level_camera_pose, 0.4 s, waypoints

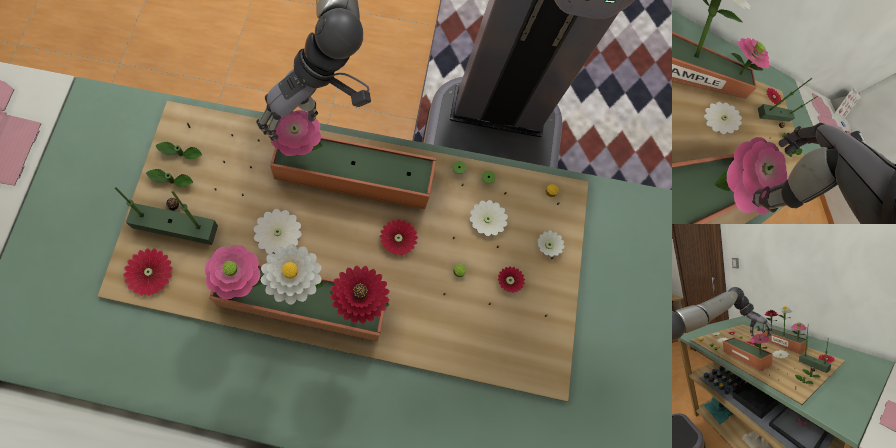R -88 904 489, 0 100 0, -91 0 -42, 59, tips 12 3 105, 20 75 105, 5 75 105, -9 34 55. Base. Camera 1859, -1 95 32, 100 1 0
R478726372500600500409500458059t500500500i500500500m500500500r500500500 B500500500

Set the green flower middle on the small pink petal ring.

R485716367499600500410499457060
